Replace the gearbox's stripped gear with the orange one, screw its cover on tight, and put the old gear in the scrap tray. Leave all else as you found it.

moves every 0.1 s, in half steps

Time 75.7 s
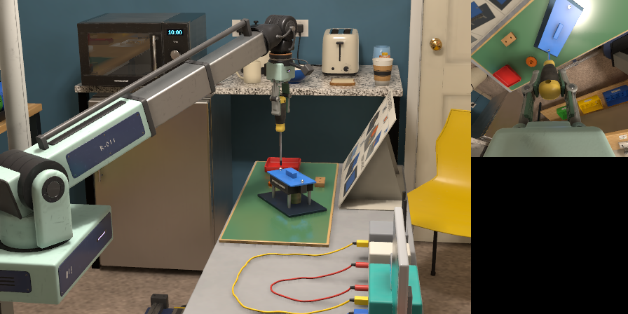C516 R528626794499600499430499429032e512576777

R500500500500656500500
R500500500500654500500
R500500500501654501500
R499500499501654501500
R499500499500656500500
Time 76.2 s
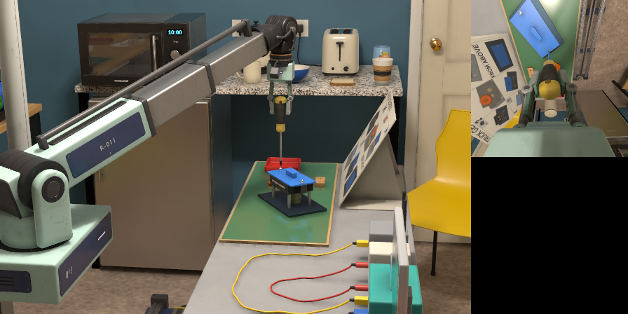C516 R528626794499600501405499531032e512576776

R499500499500656500500
R499500501500656500500
R499500501500654500500
R499498501500654500500
R499498501500654500500
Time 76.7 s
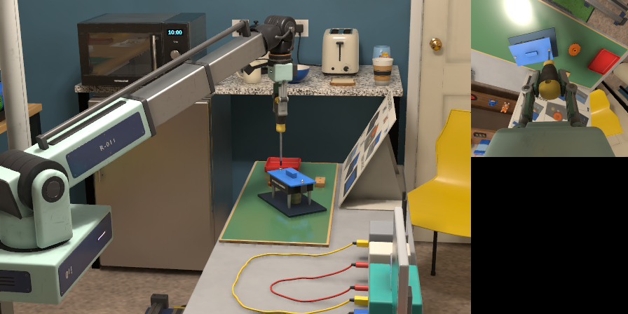C516 R528626794500600501485499599032e511576776

R500498500501656501500
R500500500501656501500
R500502500501656501500
R501506501500656500500
R500510503500646500500
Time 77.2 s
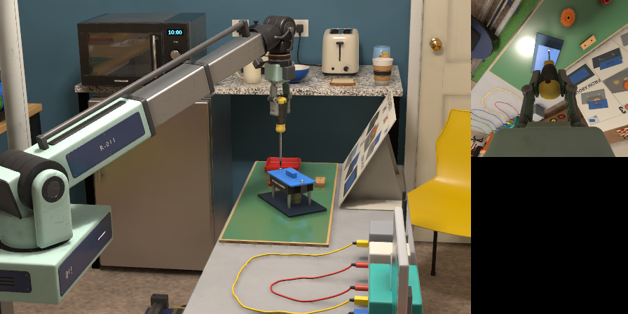C516 R528626794501600501582499557032e511576776

R501516501500606500500
R500518500500550500500
R499514499500474500500
R499508499500412500500
R500508500500372500500
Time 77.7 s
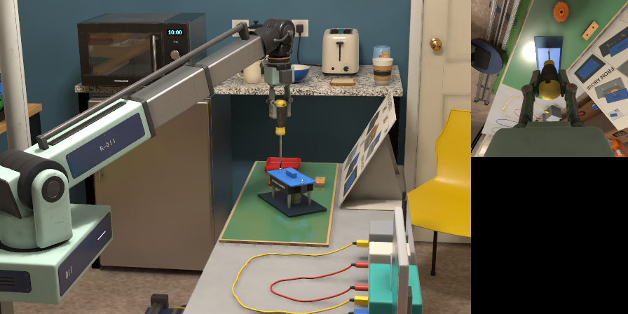C516 R528628794501600501585498552032e511578776

R500506500500356500500
R500506500500352500500
R500506500499352499500
R501506499500352500500
R501506499500352500500
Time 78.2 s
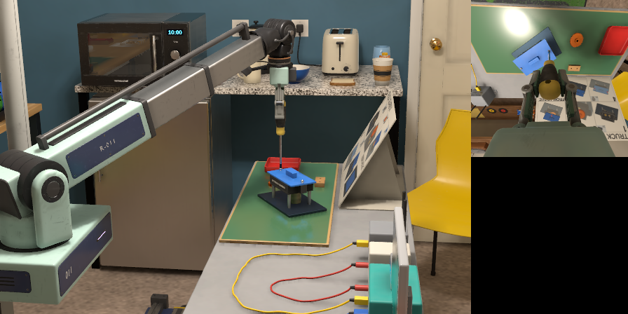C516 R528628794500600502499498600032e511578776

R501506499500350500500
R503506500499350499500
R501506501499350499500
R503506500499350499500
R503506500500350500500
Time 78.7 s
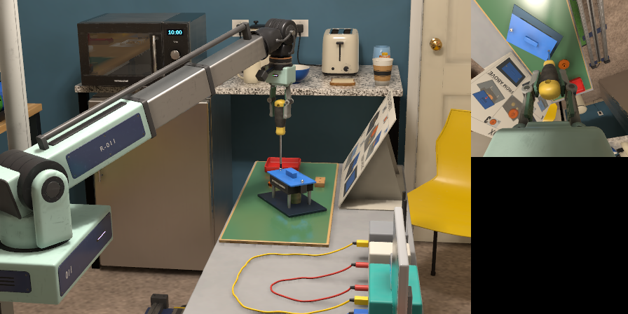C516 R528628794499600501412499548032e512578776

R501506501500350500500
R501506501500352500500
R501506501500352500500
R501506501500352500500
R501506501500350500500
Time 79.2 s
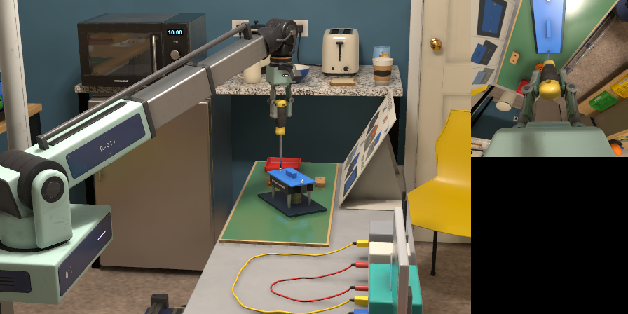C516 R528628794499600500415499448032e512578777

R501506501500350500500
R499506501500350500500
R499506501500350500500
R499506501500350500500
R499506501500350500500
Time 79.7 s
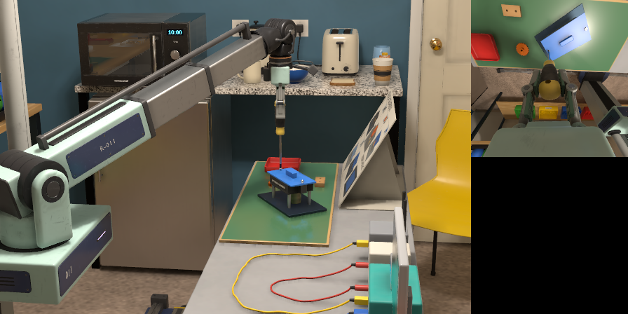C516 R528628794500600499503499400032e512578777

R500506500500358500500
R500506500500398500500
R500506500500444500500
hold
hold
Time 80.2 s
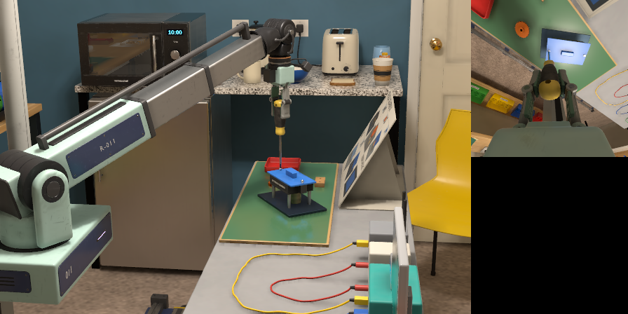C516 R528628794501600499555499416032e511578777

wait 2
R499490499499498499500
R494472497500500494500
R478456485498508482500
R461448466498516468500
R449466446494522456500
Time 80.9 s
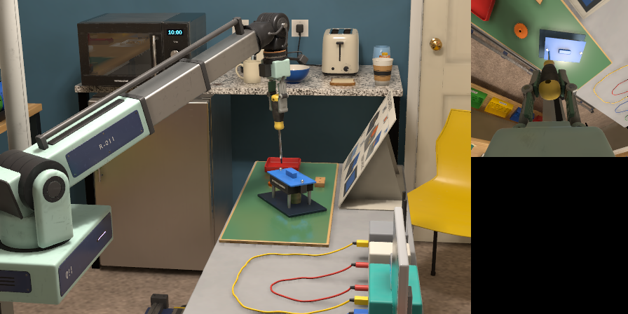C516 R525623792509600498552494415032e504573775

R445484430496524449500
R449508420497524448500
R451524415500524448500
R453538415503524448500
R456550415504524446500
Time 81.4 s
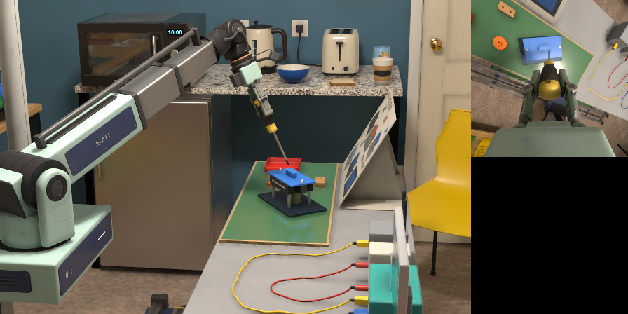C516 R515624776543590492531477408032e476580762

R458560416507522446500
R459568415507520446500
R463576416508520447500
R466584416510518446500
R470590417512516446500
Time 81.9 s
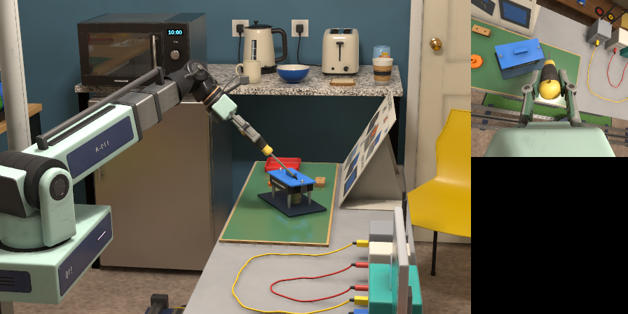C516 R508636760570570488509475404032e452605745

R473596417512514446500
R479602420514514447500
R483606424512512449500
R488610428514510450500
R491610434514508453500
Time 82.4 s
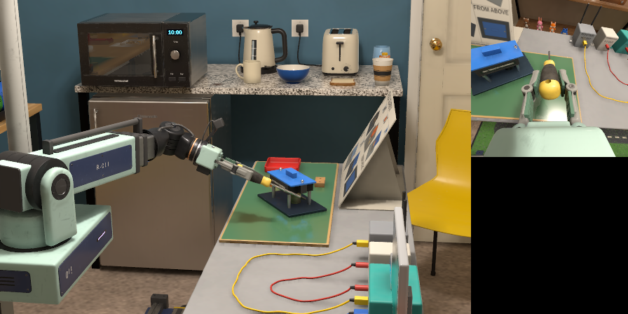C516 R503660742592536484489485402032e438637730

R495614441514506456500
R496614449514504458500
R499606463512502464500
R498592476510502471500
R500568489508502483500
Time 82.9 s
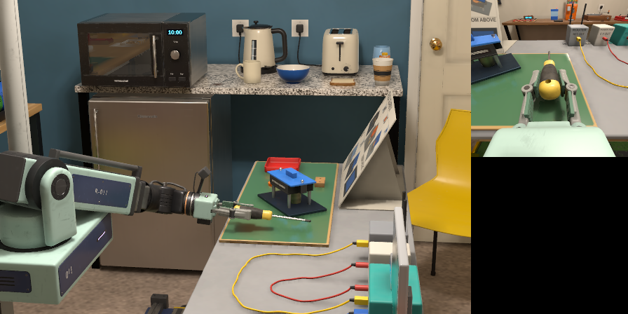C516 R502682732598509484484498401032e434667722

R498548496
R499526499
R500512500500500500500
hold
hold
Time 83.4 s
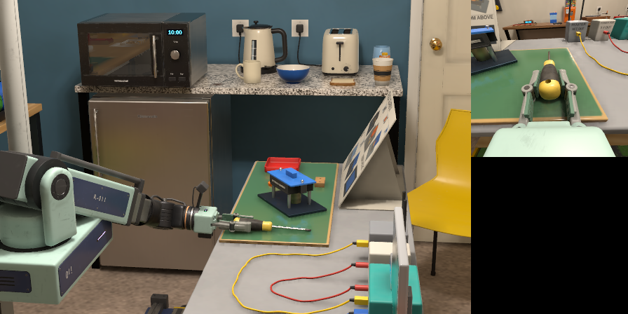C516 R502688732598506483483500401032e434674722

R500500500500500500520
hold
hold
hold
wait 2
R500498500
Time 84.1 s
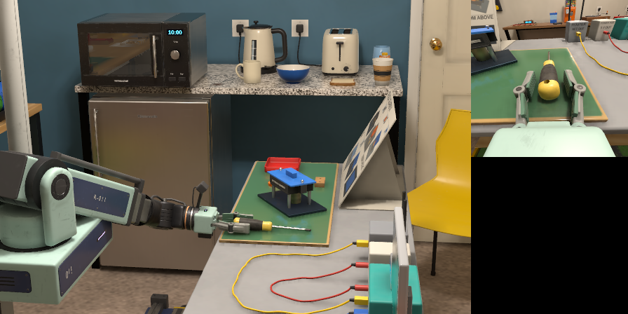C516 R502688732598506483483500401052e434674722

R500484500
R501466501499500501503
R506438508497496509500
R513416518498490517505
R528408540495482528500
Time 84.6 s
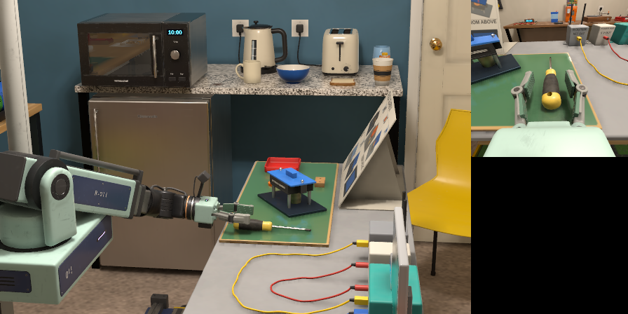C516 R503680733598510485485499401057e435665722

R545416564496474537503
R559430586494470541500
R568442597496468543503
R571452605496466543500
R573460607496466540503
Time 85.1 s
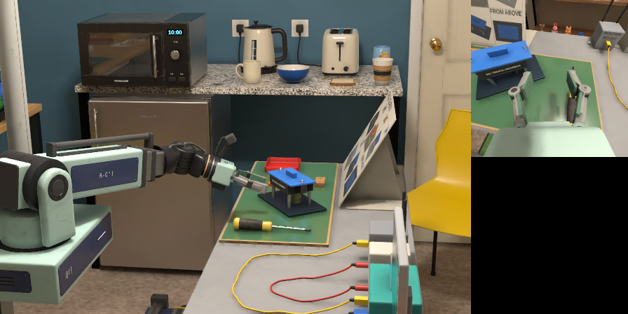C516 R513667747594535501503494400063e447641728

R574464608496464540500
R574468608497464538500
R571474605497464538500
R566478600498466537500
R554484580500472530500
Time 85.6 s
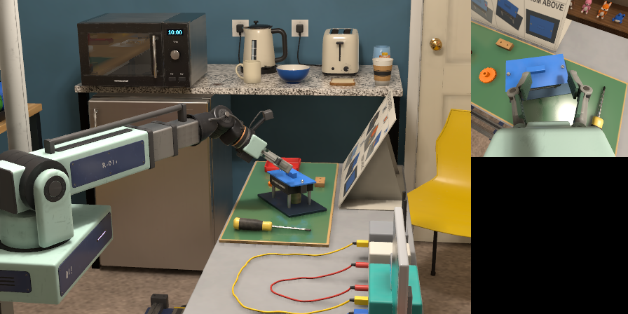C516 R529659771575562522531497405066e470625740

R540488560499478521500
R522496535500486511500
hold
hold
R500500500
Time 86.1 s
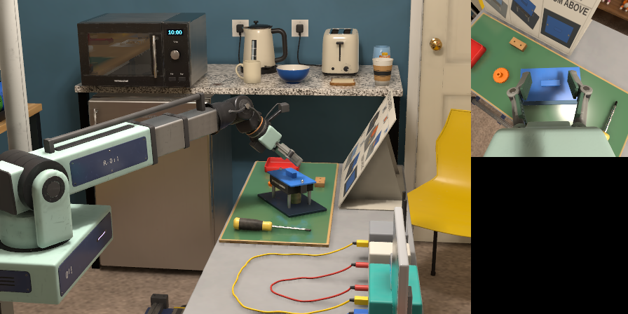C516 R534658779566569529541500409066e480620744

hold
hold
R501518499500500500494
R501536499
R500550500
R500548500
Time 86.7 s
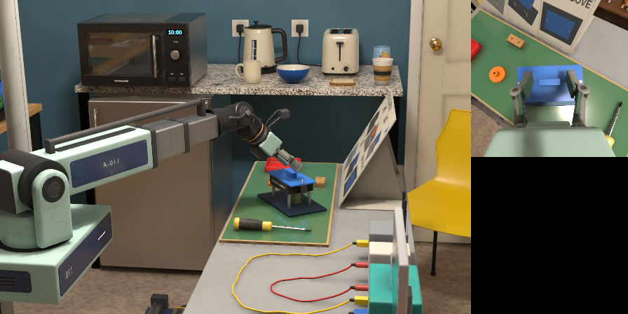C516 R535664779566569529541500409060e480624744

R500534500
hold
hold
R499502499500500500460
R499500499500500500460
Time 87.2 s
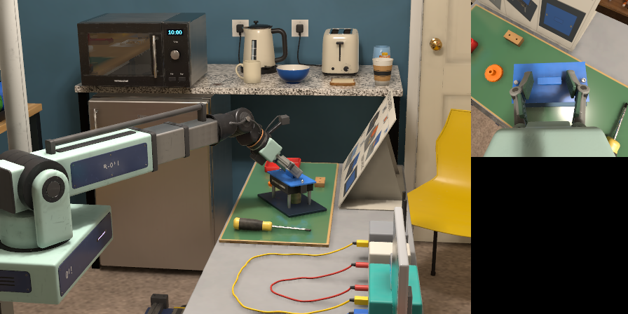C516 R535667779566569530541500409058e480627744

R500500500500500500460
R500500500500500500460
R500500500499500501490
R500500500500500500490
R500500500500500500490
hold
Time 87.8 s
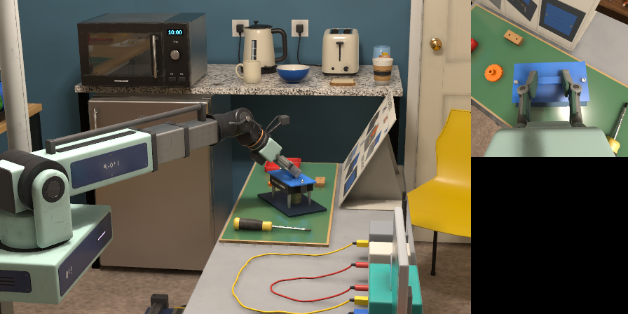C516 R535667779566569530541500409043e480627744

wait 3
R500490500
R500480500
R500472500
R500472500
R500480500
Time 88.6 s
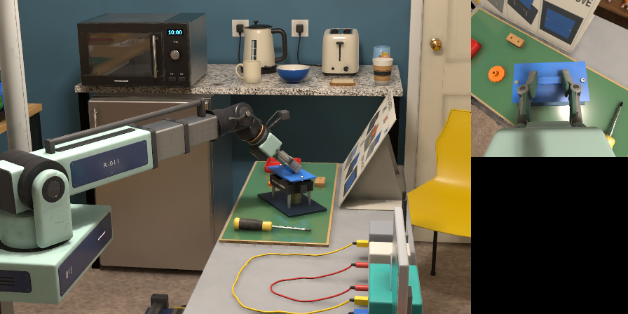C516 R535663779566569529541500409043e480624744

R500488500
hold
hold
hold
R502484507500504500500
R506468520499508501500
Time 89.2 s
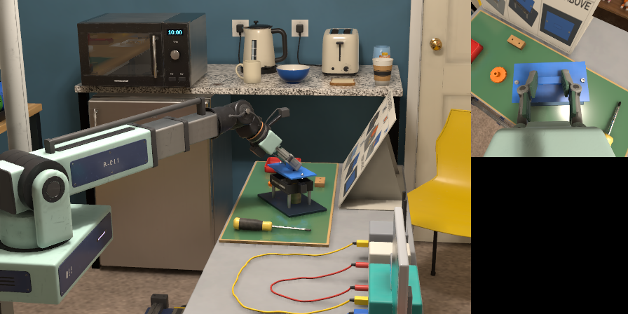C516 R535661779567569529540500408043e480623744

R519458550500514503500
R531462584500520503500
R542478613500524503500
R547496626499528501500
R547510631499528501500
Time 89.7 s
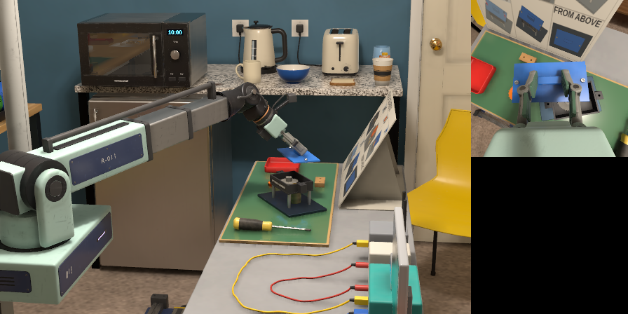C516 R542655798569570518525500403043e486617765

R548522633499528501500
R547530631500528500500
R548536630500528500500
R547540629500528500500
R545546627500528500500
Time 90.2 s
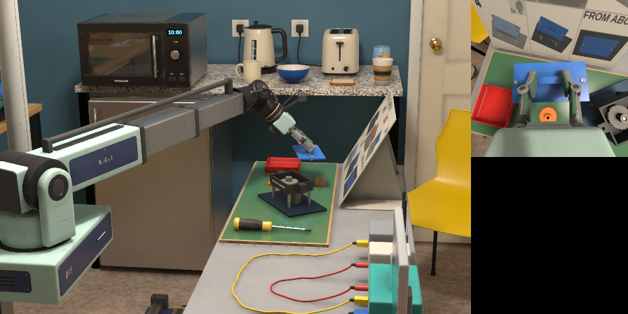C516 R552662825570571503505500400043e496622800

R544556623500528497500
R542564619500526497500
R540572609500526497500
R534580598500524497500
R523576569500520497500
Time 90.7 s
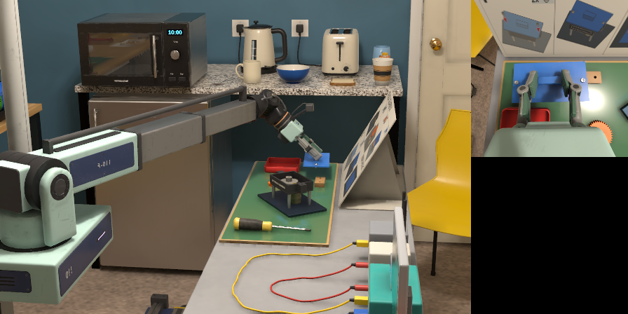C516 R560676849571570490486500401043e506634831

R514568541501514499500
R506550517501508499500
R500532506
R499518501
R500508500
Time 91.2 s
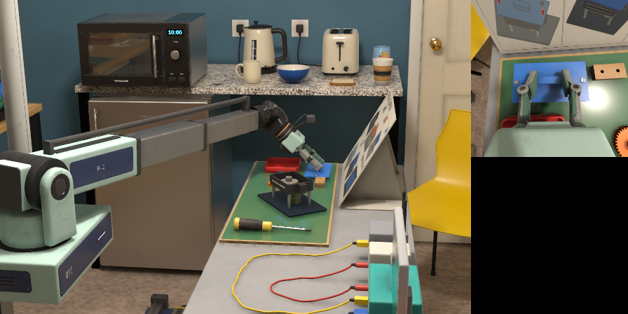C516 R561685852571569487481500402043e508644839

hold
hold
R500502500499500501517
hold
hold
hold
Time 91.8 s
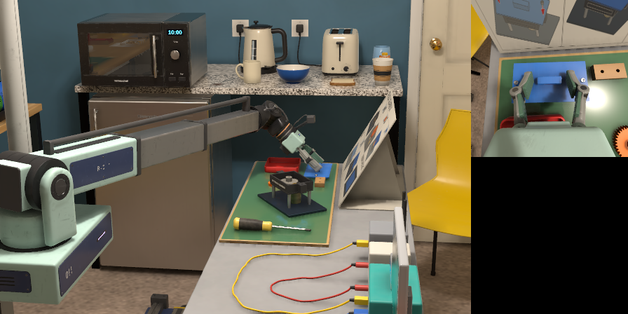C516 R561686852571569486481499402060e508644839

R500490500
R500472500
R497448492501496501496
R491426475501490501500
R478420447501482501491
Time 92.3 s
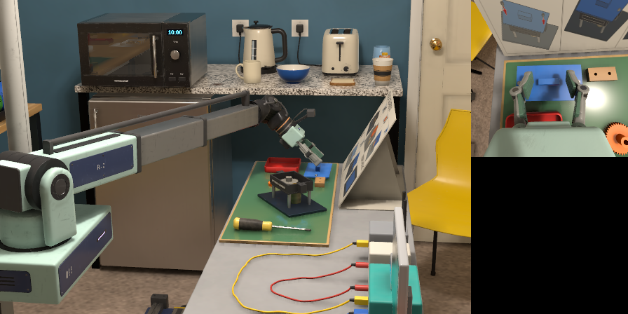C516 R561679851571570488483500401059e507638837

R466424416501476499500
R455440393501472499496
R452456378501470499500
R451466374501470499495
R448476372500470497500
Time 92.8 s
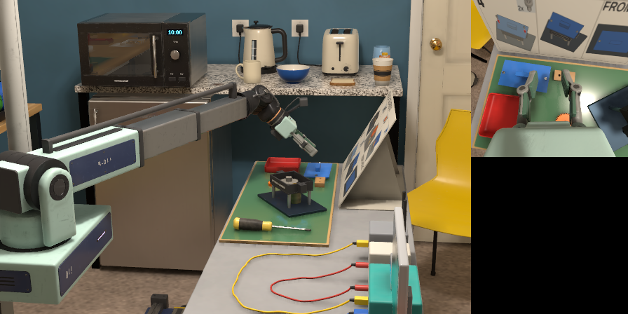C516 R552666830572569502502501400041e497627808

R448480372500470497495
R446484370500470497500
R446486370500468497497
R446490370501470496500
R449492373501470496500
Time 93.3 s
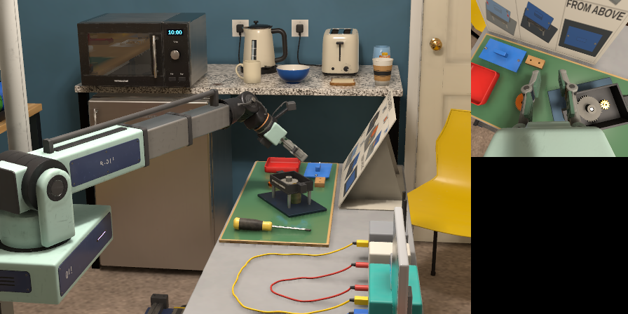C516 R542663806572568517522501402033e485625773

R451494380501472496500
R457496397500476494500
R466498419500482494500
R479500450500488497500
R491500475
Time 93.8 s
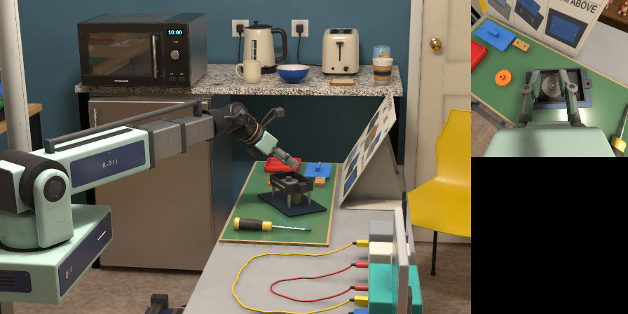C516 R533662783570565530540500408033e477625747

R497500492
hold
hold
R500520500
R500538500
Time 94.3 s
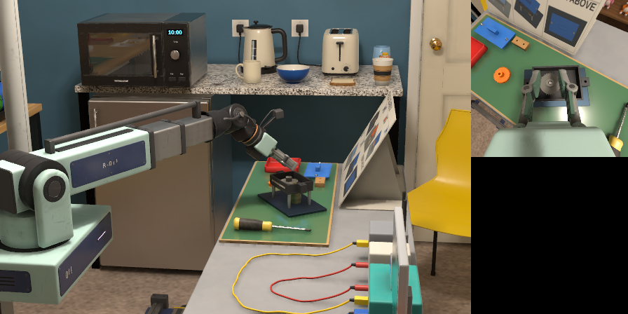C516 R532663782569565531541500409033e476626746

R500550500
R500548500
R500534500
hold
hold
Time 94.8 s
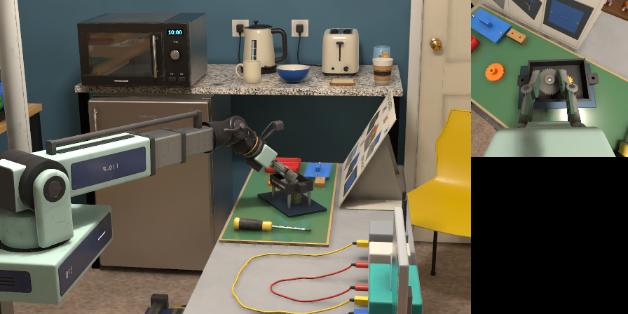C516 R532671782569565531540500409033e476633746

R499500499500500500467
hold
hold
hold
hold
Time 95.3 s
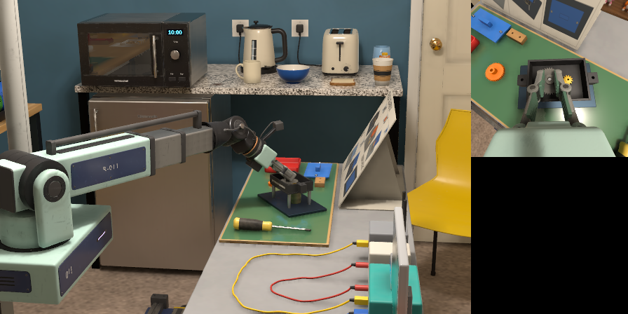C516 R532671782569565531540500409017e476633746

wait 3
R500484500
R501466501
R500446508
R501440523
R500448558
